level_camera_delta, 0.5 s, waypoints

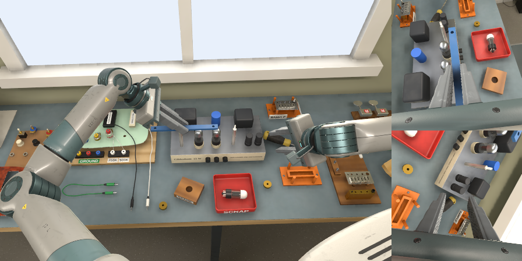R 227 768 551, -28 78 55, -36 -62 70, 44. L -58 754 600, 64 77 1, 3 0 -100, 15. Base. Camera 957, -2 79 61, 100 3 0

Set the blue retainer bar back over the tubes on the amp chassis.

R566495486518435461499 L575509510500500500485 B500500500
